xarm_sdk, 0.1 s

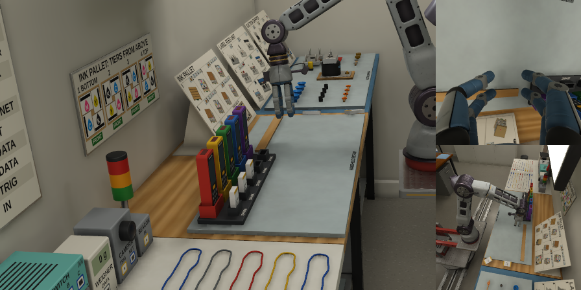R 759 107 924, -9 19 -98, -8 98 19, 46, tips 18 -31 146, 18 31 147, -18 31 147, -18 -31 147. Base. Camera 411 1987 1506, 28 -90 -33, -96 -26 -11
arm.set_servo_cartesian([759.1, 106.6, 923.8, 168.7, -4.4, -174.6])
arm.set_gripper_position(308)
arm.move_thumb(18.2, -31.0, 146.3)
arm.move_index(18.4, 30.8, 147.0)
arm.move_middle(-18.4, 31.1, 147.0)
arm.move_ring(-18.4, -31.1, 146.9)
base.move(0.0, 0.0, 0.0)

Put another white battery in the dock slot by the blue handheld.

arm.set_servo_cartesian([755.3, 35.0, 919.5, 167.1, -13.7, -172.9])
arm.set_gripper_position(305)
arm.move_thumb(18.2, -30.8, 146.3)
arm.move_index(18.4, 30.3, 146.7)
arm.move_middle(-18.4, 31.4, 147.1)
arm.move_ring(-18.4, -31.4, 146.9)
base.move(0.0, 0.2, 0.0)
